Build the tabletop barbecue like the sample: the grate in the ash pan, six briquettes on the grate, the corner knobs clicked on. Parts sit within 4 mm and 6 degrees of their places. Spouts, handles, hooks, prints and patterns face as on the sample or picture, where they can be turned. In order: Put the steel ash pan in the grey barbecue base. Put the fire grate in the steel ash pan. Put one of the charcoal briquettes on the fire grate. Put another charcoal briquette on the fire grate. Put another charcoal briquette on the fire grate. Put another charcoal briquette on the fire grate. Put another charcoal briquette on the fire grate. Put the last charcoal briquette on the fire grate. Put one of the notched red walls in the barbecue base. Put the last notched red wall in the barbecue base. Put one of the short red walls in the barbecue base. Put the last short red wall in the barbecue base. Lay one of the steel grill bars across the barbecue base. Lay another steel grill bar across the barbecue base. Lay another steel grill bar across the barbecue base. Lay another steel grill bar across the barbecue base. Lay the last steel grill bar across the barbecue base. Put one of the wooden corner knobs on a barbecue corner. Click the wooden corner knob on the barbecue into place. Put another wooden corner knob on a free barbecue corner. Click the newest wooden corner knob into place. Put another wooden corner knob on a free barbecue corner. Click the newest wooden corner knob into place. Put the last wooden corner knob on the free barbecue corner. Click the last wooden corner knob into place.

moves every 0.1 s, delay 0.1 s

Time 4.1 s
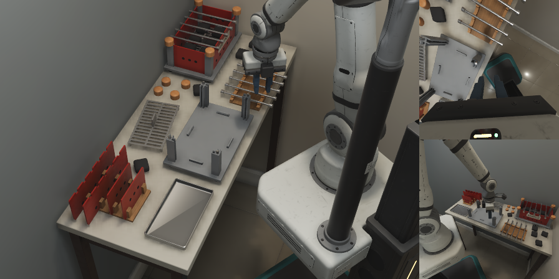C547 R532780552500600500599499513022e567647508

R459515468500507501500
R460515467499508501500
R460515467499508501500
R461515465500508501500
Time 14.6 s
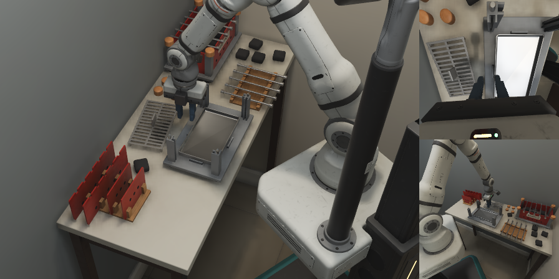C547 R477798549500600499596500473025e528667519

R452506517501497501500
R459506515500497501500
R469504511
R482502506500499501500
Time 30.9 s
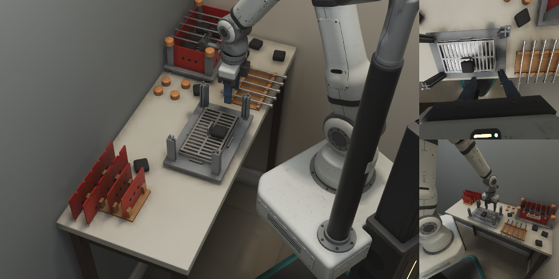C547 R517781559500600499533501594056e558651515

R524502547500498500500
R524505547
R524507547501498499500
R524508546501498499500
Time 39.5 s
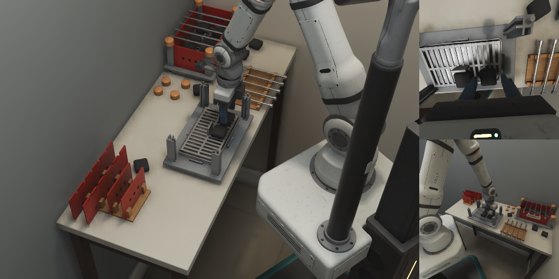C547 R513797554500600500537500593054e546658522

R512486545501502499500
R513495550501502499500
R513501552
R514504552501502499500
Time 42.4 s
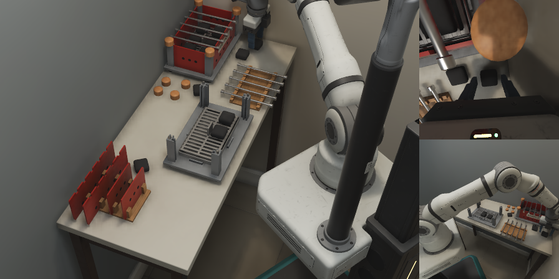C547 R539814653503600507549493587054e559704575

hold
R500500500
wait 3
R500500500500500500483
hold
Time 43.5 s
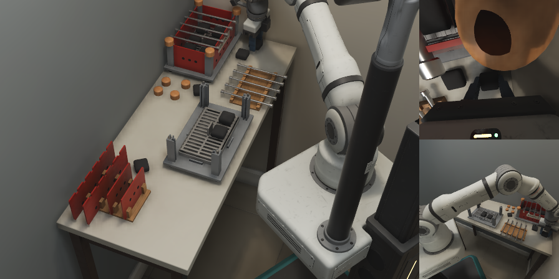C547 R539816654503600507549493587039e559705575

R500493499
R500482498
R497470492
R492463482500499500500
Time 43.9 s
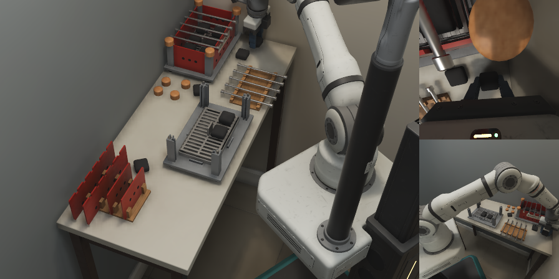C547 R539809652503600507549492587039e559700573

R487463471
R484467462500498500500
R482472457500498500500
R481475455499498500500
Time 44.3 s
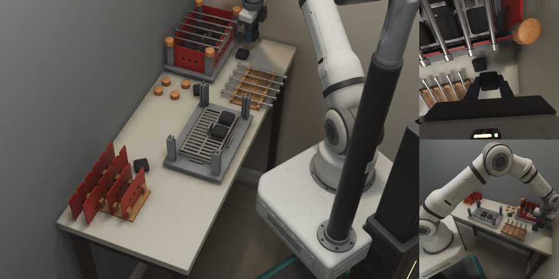C547 R532795637503600508547492588039e557683561

R481478454499498500500
R481480453
R481481453500498500500
R480482453
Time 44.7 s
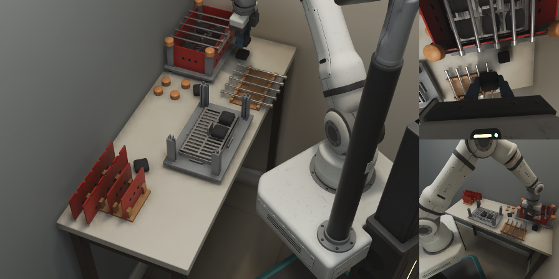C547 R524786617503600508545492589039e554669547

R480484452499498500500
R480485452499498500500
R480487451499498500500
R480489451
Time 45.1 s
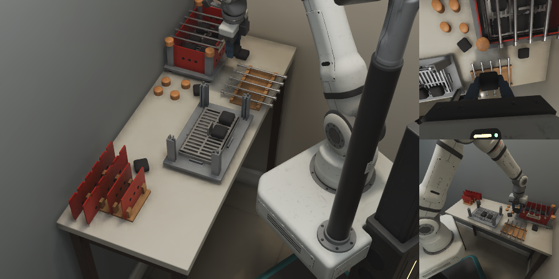C547 R515780597503600507542492590039e553660533

R480492451499498500500
R479495450
R479500450500498500500
R480505451500498500500
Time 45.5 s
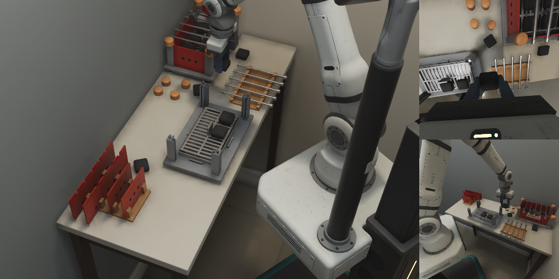C547 R506778575503600507540492591039e551655521

R481514455499498500500
R483524461
R488529471499499500500
R494527485500499501500
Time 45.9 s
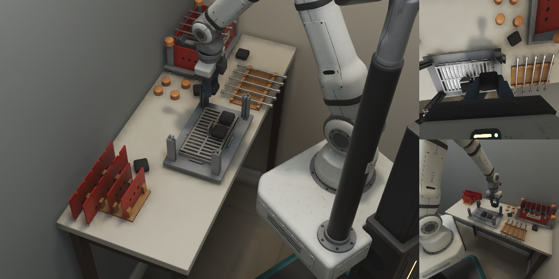C547 R499787558503600507538492592039e545656517

R499519495500499501500
R500508499
hold
hold
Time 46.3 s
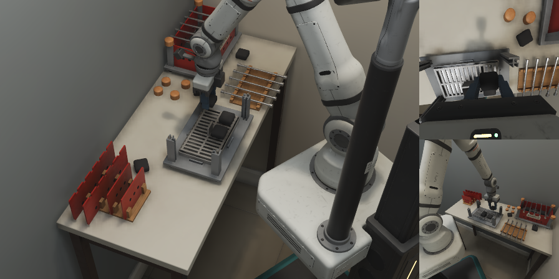C547 R498792557502600507537493593039e542658519

hold
R500510501
R500520500
R500525500500500499500
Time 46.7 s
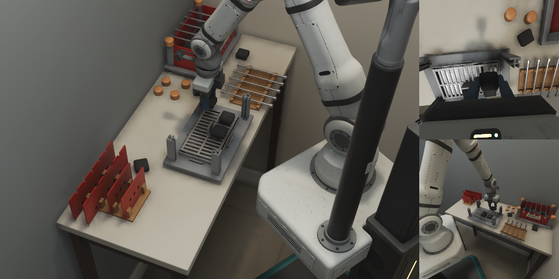C547 R498796557502600507537493593039e539660521

R500523499
R500517499
R500512500
hold
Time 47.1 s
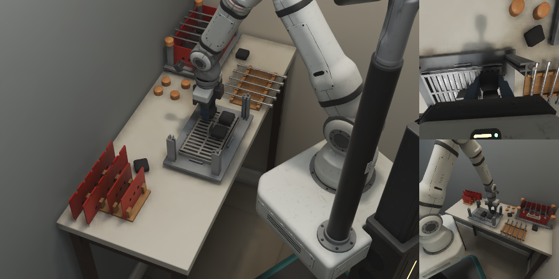C547 R498804557503600507537492593039e534665524

R500502500
hold
hold
R500499500500500500508
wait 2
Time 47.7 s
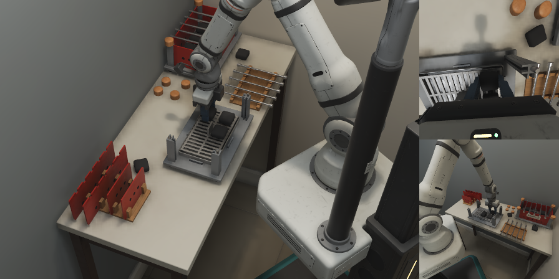C547 R498804557503600507537492593043e534665524

hold
R500498500
R500489500
R500477500
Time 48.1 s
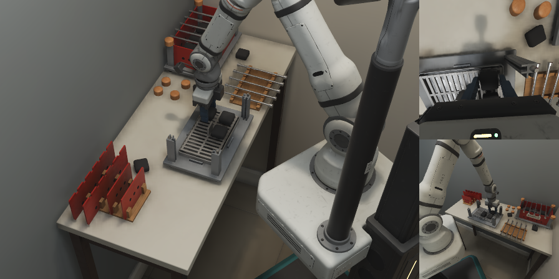C547 R498803557503600507537492593047e535664523

R500464500
R501457502
R506461514
R511471528499500501500
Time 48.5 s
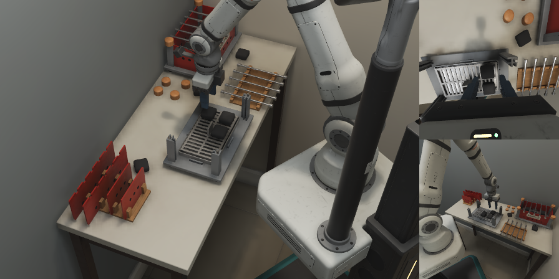C547 R499786559503600507537492593047e545656518

R514486540499500503500
R517498547500500503500
R518505549500500502500
R518508549500500502500
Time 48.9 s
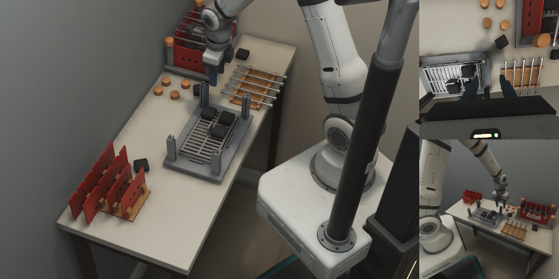C547 R506783578499600506537495593047e550658526

R518510549500500503500
R518511549501500503500
R518513549501500503500
R518514548500500503500
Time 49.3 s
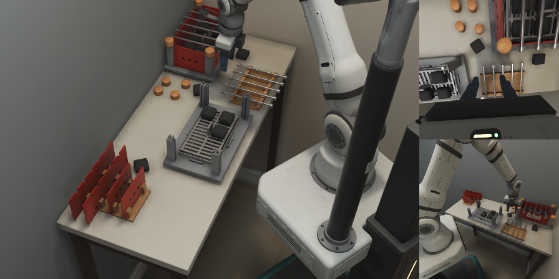C547 R514788599494600506537497593047e552664539

R518514548500500503500
R517515547
R517517547500500502500
R516518546500500503500
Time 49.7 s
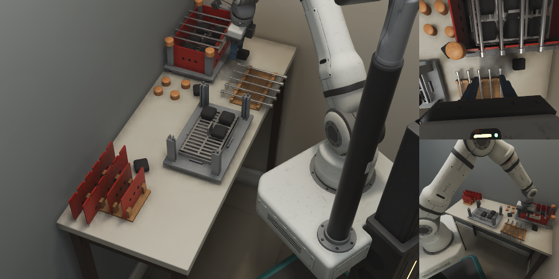C547 R522795620491599505537499593047e555674553

R516520545501500503500
R514521541501500503500
R510520531
R506516519500500501500
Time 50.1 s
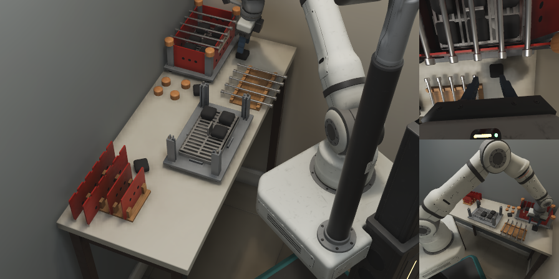C547 R528804637487599505537500593047e558687565

R502509508
hold
hold
R500499500
R500499500501500500509
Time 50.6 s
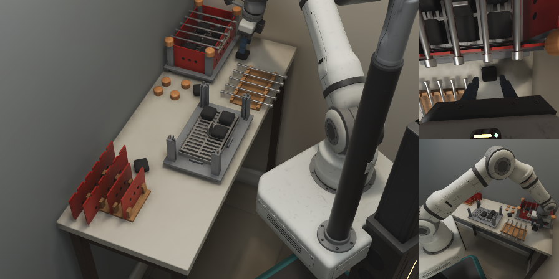C547 R528806639486599505537500593047e559690567

hold
hold
hold
R500502500
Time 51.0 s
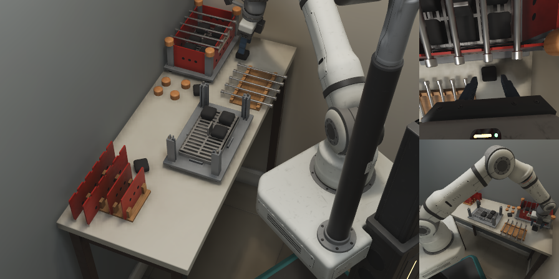C547 R528806639486599506537499593056e559689567

R498510501
R497519502
R496523502
R497521501
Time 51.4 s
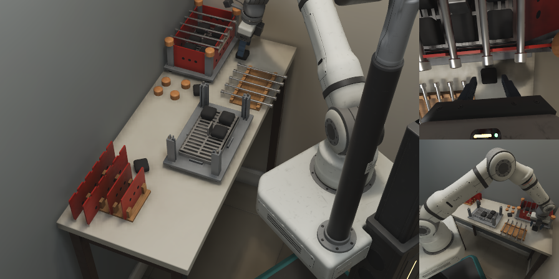C547 R527812640486599506537500593056e557694569

R498512500
hold
hold
hold
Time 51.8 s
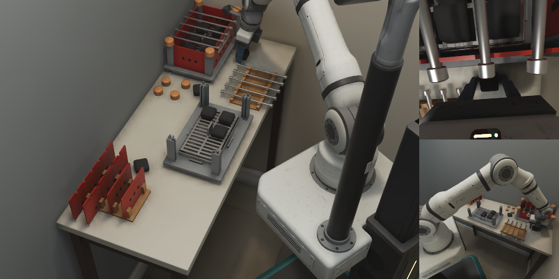C547 R527816640486599506537499593056e557696570

R501500500500500500481
hold
hold
hold
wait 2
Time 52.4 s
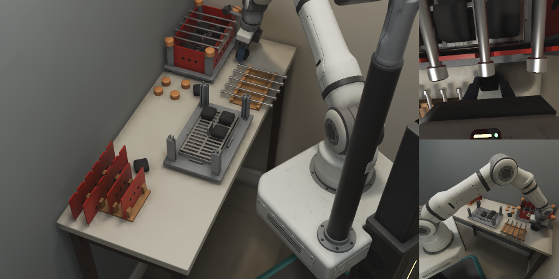C547 R527816640486599506537499593039e557696570

R501494499
R502483499
R502470495
R501460488
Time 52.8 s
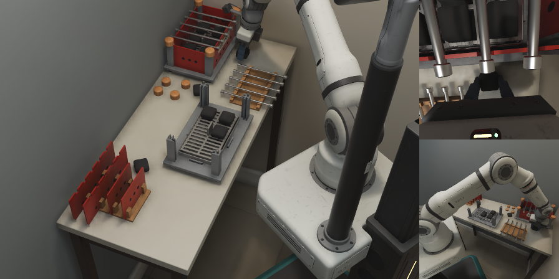C547 R527812640486599506537499593039e558691568

R497459477
R492464466
R487471459
R485476455
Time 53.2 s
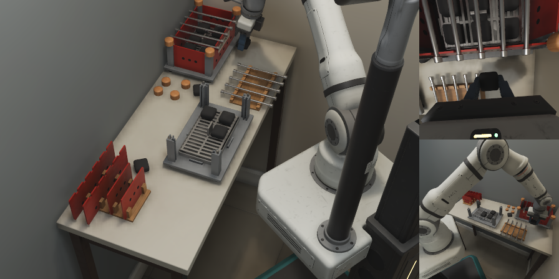C547 R525796628486599506537499593039e558676556

R484480454
R483483453
R482486452
R482488452
